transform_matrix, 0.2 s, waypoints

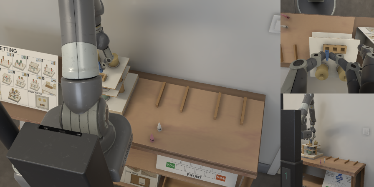R 508 160 281, -14 1 -99, 5 100 0, 6, tips 0 -16 175, 30 94 176, 0 13 177, -30 95 176. Camera -404 -336 1302, 60 21 -77, 25 -97 -7
matrix: -0.989 0.054 -0.136 0.508 0.054 0.999 0.008 0.160 0.137 0.001 -0.991 0.281; gripper: 0.006; thumb: 0.000 -0.016 0.175; index: 0.030 0.094 0.176; middle: 0.000 0.013 0.177; ring: -0.030 0.095 0.176

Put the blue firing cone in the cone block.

matrix: -0.989 0.067 -0.135 0.505 0.065 0.998 0.024 0.162 0.136 0.014 -0.991 0.270; gripper: 0.000; thumb: 0.000 -0.009 0.173; index: 0.030 0.095 0.176; middle: 0.000 0.001 0.172; ring: -0.030 0.095 0.175
